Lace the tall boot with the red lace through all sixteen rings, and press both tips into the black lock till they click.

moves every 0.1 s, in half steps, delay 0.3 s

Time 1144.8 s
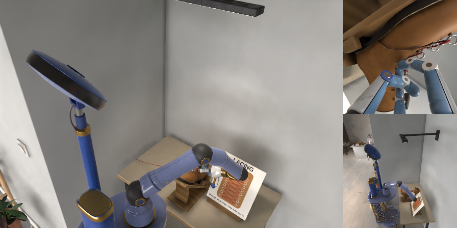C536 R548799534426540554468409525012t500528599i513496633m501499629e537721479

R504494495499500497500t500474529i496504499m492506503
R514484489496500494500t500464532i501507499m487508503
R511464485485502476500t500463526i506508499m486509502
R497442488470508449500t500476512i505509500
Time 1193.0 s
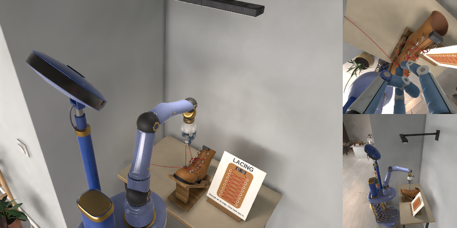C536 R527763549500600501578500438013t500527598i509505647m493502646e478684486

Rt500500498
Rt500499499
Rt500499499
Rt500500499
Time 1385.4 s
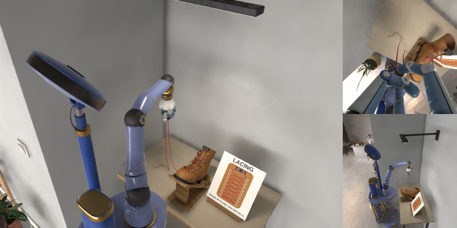C536 R498743573500600500578500438009t500527598i505500631m494500632e463690500

Rt500499499
hold
Rt500499499
hold
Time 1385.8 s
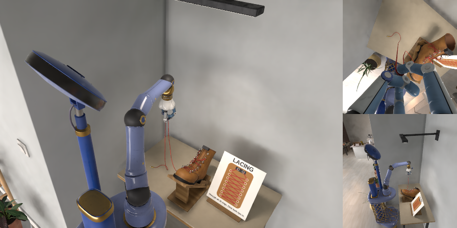C536 R498743573500600500578500438010t500528599i505500631m494500632e463690500

Rt500501500
Rt500501501
hold
Rt500500502
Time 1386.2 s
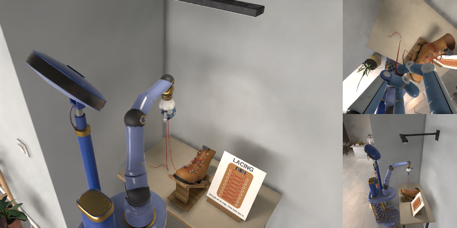C536 R498743573500600500578500438009t500527598i505500631m494500632e463690500

hold
Rt500499498
Rt500499498
hold
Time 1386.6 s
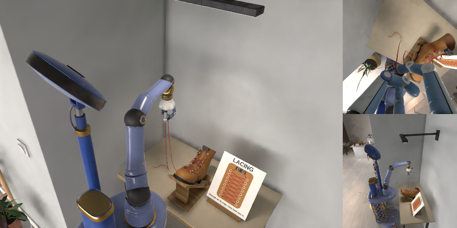C536 R498743573500600500578500438010t500527599i505500631m494500632e463690500

Rt500500499
hold
Rt500501500
Rt500501501
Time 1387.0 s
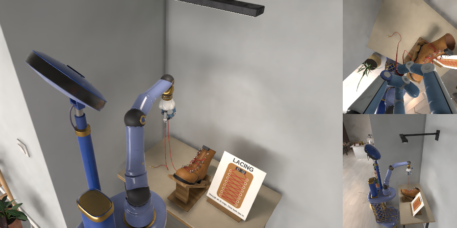C536 R498743573500600500578500438009t500526598i505500631m494500632e463690500

Rt500501502
Rt500500502
hold
Rt500499499
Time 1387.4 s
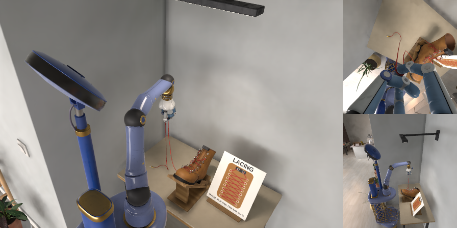C536 R498743573500600500578500438010t500527598i505500631m494500632e463690500

hold
hold
Rt500500499
hold
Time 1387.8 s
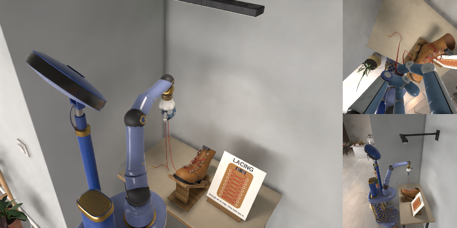C536 R498743573500600500578500438009t500527599i505500631m494500632e463690500

Rt500500501
hold
Rt500501502
hold
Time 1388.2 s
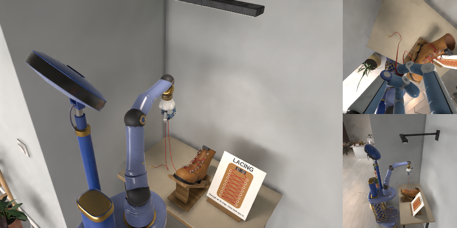C536 R498743573500600500578500438009t500527597i505500631m494500632e463690500

hold
Rt500499498
Rt500499499
Rt500499499
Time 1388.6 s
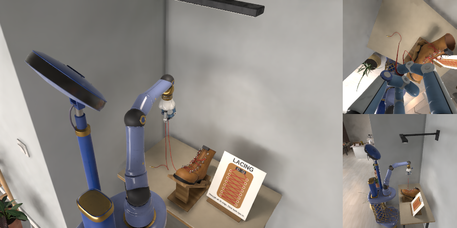C536 R498743573500600500578500438010t500528600i505500631m494500632e463690500

Rt500500499
R496516489
R492536474t500500501
R487552461
R486564452t500500502
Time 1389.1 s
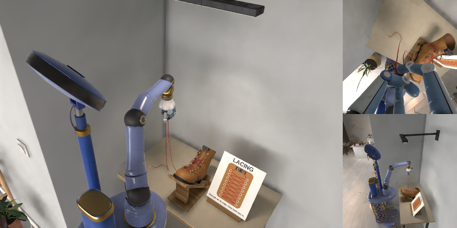C536 R498743572500600500578500438009t500527598i505500631m494500632e462689499

R484570449
R484572449t500501501
R484572449t500500498
R482572452t500499498
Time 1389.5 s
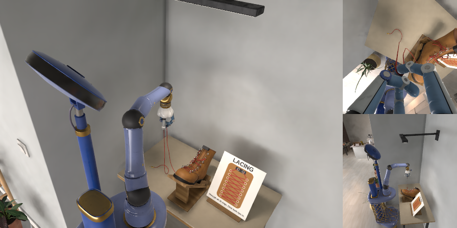C536 R495756564500600500578500438009t500527599i505500631m494500632e462685489

R476574456t500499499
R470574465t500500499
R465576471
R462576476t500501500
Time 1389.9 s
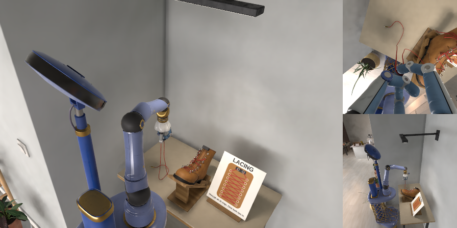C536 R491772554500600500578500438009t500527598i505500631m494500632e463683482

R461576476t500500501
R461576476t500500502
R462576476t500500502e475510526
R461576480
